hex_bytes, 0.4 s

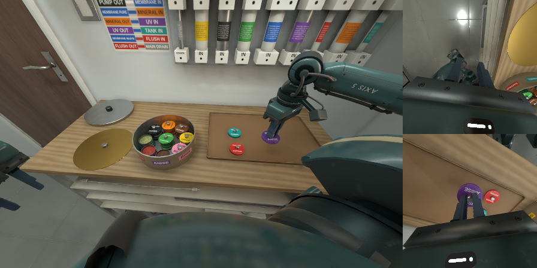R 240 315 327, 1 100 0, -85 1 -53, 14. L -393 304 119, 1 100 0, 32 0 95, 36. Base. Head -26 44. Camera 1253, 0 70 72, 100 0 0

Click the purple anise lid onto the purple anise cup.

5EFC3C8188037F3871EE3800800800800800800AD2800800800800800
